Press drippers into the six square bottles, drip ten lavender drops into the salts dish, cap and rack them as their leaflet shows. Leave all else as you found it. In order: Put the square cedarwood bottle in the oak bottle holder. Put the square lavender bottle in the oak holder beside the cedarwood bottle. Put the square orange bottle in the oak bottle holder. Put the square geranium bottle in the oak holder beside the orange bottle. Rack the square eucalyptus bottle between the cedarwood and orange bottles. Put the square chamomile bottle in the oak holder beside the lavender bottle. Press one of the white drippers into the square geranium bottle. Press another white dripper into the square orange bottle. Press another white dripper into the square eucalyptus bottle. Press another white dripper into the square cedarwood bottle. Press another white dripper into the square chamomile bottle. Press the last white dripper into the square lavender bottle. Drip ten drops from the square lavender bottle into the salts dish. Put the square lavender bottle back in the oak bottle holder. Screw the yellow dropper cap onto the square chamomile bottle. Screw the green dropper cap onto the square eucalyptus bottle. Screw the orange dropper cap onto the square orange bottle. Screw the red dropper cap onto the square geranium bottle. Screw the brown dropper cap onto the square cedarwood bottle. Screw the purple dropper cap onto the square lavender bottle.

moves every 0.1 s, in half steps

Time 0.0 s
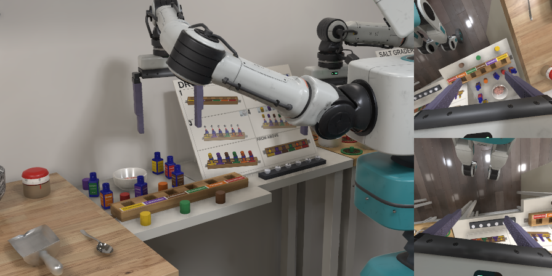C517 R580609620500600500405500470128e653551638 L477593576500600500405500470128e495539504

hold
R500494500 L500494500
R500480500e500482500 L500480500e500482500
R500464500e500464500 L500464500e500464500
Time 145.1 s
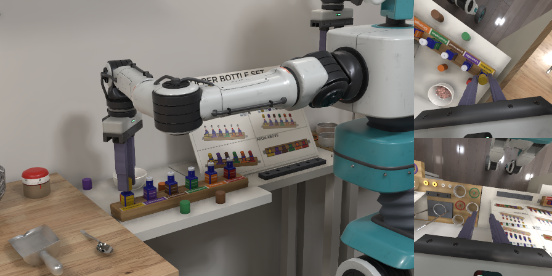C517 R592576675500600500416500446038e665528670 L452624565500600500479500402031e486560498

hold
hold
L500500500500502500469
hold
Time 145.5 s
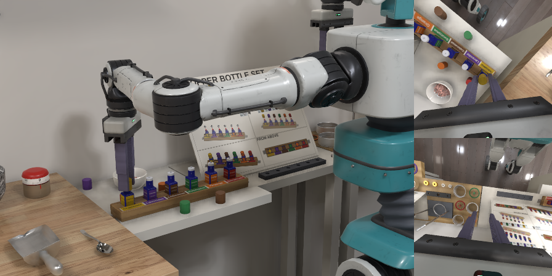C517 R592576675500600500416500446038e665528670 L452624565500600500481500402031e486560498

hold
hold
L500500500500516500500
L500500500499558499500
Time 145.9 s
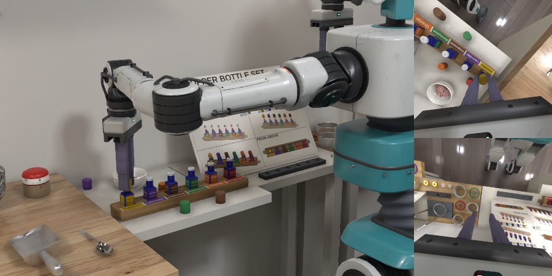C517 R592576675500600500416500446038e665528670 L452624565499600500479500402023e486560498

L501502499499594499500
L501502499500606500500
L501502499500608500500
L501502499499608499500
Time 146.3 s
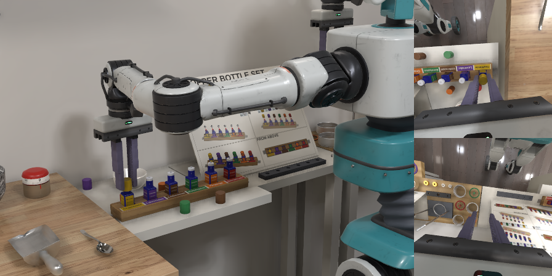C517 R592576675500600500416500446038e665528670 L451625565499600500416500446023e487560498

L501502499499608499500
L501502499499608499500
L503502497499608499500
L503502497499608499500
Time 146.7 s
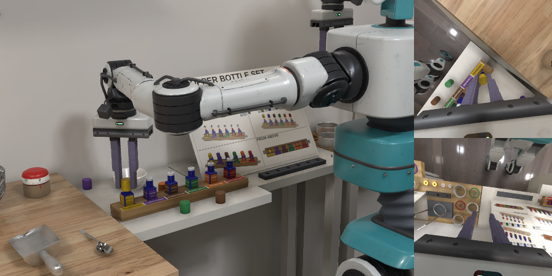C517 R592577675500600500416500446038e665528670 L451625565499600501403499525023e487560498

L503502497497608500500
L503502497497608500500
L501500499499608499500
L501500499497608497500
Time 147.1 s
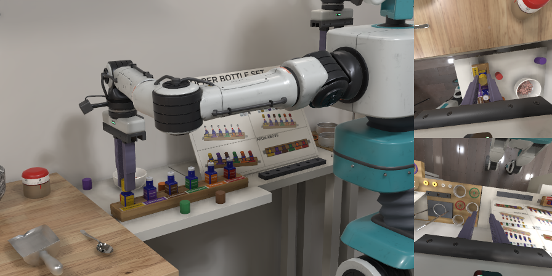C517 R592577675500600500416500446038e665528670 L451625565499600501453499588023e487560498

L503502497499608499500
L503502497499608499500
L503502497499608499500
L500502497499608499500
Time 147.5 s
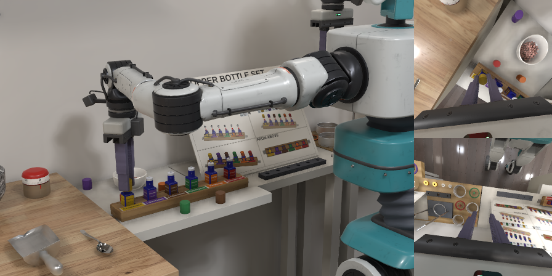C517 R592576675500600500416500446038e665528670 L452625565500600501533500595023e487561498

L500502497499590499500e496494501
L500500497497548500500
hold
hold
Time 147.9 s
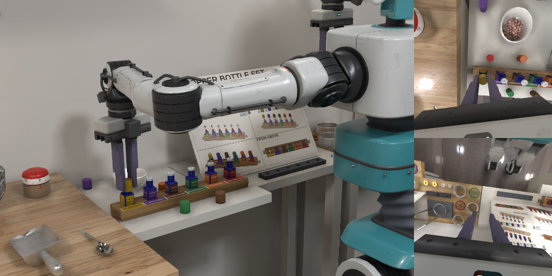C517 R592577675500600500416500446038e665528670 L452625565500600500568500573023e486560498

L500500497500500500510
L500500497500500500508
hold
L500500500
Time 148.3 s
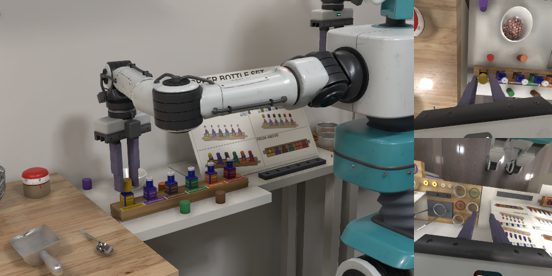C517 R592576675500600500416500446038e665528670 L452625564500600500569500573033e487559498

L501500501499496499500
L500500500500464500500
L499500501500424500500
L500500500500404500500
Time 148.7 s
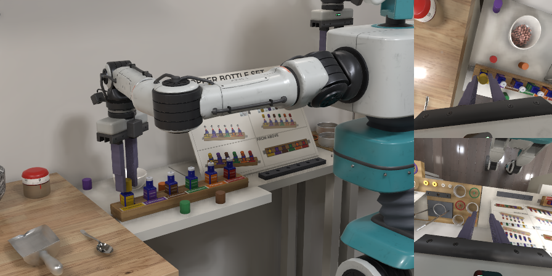C517 R592576675500600500416500446038e665528670 L452625564500600500545500589031e486560498

L500500500500398500500
L500500500499398501500
L500500500500398500500
L500500500500398500500
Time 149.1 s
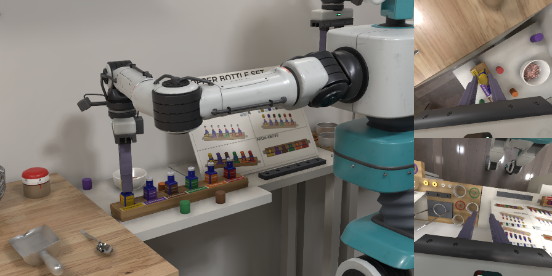C517 R592576675500600500416500446038e665528670 L452625565500600500470500595031e486560498

L500500500500398500500
L500500500500398500500
L500500500500398500500
L500500500500398500500
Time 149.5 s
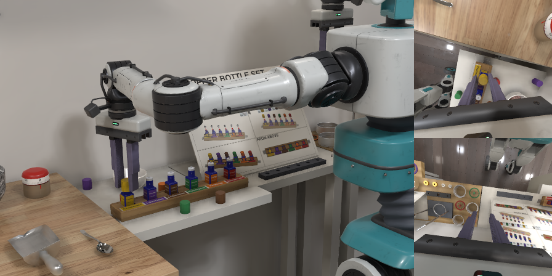C517 R592576675500600500416500446038e665528670 L452625564500600500416500555031e486560498

L500500500500398500500
L500500500500398500500
L500500500500398500500
L501500501500398500500
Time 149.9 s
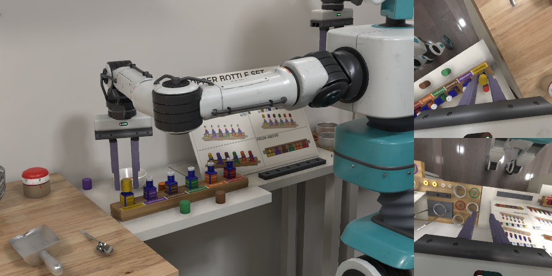C517 R592576675500600500416500446038e665528670 L451625564500600500402500480031e486560498

L501500501500398500500
L500500500500398500500
L500500500500398500500
L500500500500398500500
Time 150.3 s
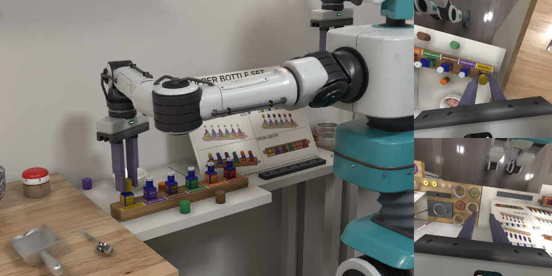C517 R592576675500600500416500446038e665528670 L452625565500600500453499412031e486560498

L500500500500402500500
L500500500501434499500
L500500500501474499500
hold
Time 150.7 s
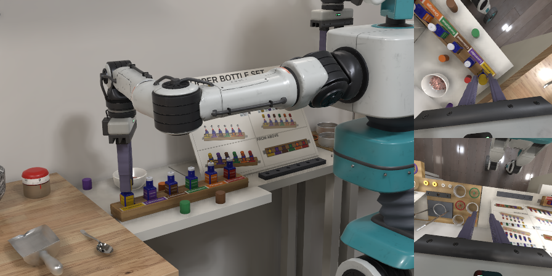C517 R592576675500600500416500446038e665528670 L452625565500600500500500400031e486560498

hold
L501500499500500500469
hold
hold
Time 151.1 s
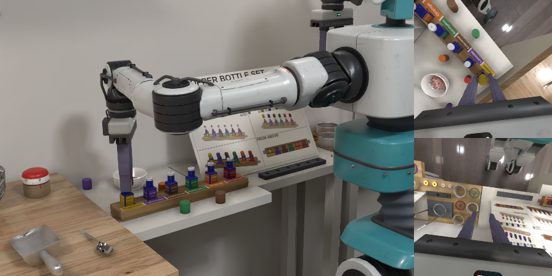C517 R592576675500600500416500446038e665528670 L452625564500600500500500400031e486560498

hold
hold
hold
L500500500500516500500
